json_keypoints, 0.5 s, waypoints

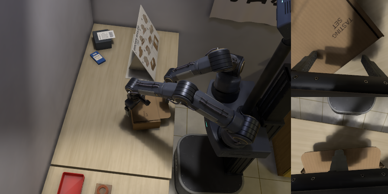R 389 -100 93, 0 0 -100, -16 99 0, 0. L 569 -49 82, -8 -8 -99, 65 75 -11, 110. Base. Camera 574 876 1485, -3 -58 -81, -100 -2 6
{"right": {"points": [389.4, -99.8, 213.3, 391.0, -109.7, 93.3, 387.8, -89.9, 93.3]}, "left": {"points": [578.4, -39.4, 201.7, 611.2, 0.2, 75.3, 526.7, -97.5, 89.6]}, "base": [0.0, 0.0, 0.000]}

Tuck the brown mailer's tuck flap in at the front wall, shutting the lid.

{"right": {"points": [387.3, -95.1, 165.5, 389.3, -104.7, 45.5, 386.2, -85.0, 45.6]}, "left": {"points": [573.2, -38.6, 201.0, 607.9, -0.1, 74.7, 522.4, -97.0, 88.6]}, "base": [-0.4, 0.3, 0.001]}
